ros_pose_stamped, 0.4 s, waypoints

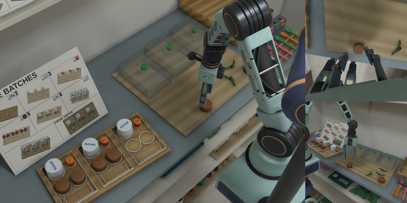R 387 -111 96, -1 0 -100, 43 -90 -1, 64. Base. Camera -168 673 1251, 46 -42 -79, -67 -74 0
pose: {position: {x: 0.3865, y: -0.1112, z: 0.0962}, orientation: {x: -0.975, y: -0.221, z: 0.004, w: 0.003}}
gripper: {position: 0.0636}
base: {forward: 0.0000, left: 0.0000, turn_left: 0.000}

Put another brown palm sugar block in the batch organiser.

pose: {position: {x: 0.3844, y: -0.1239, z: 0.0769}, orientation: {x: -0.976, y: -0.216, z: 0.001, w: 0.000}}
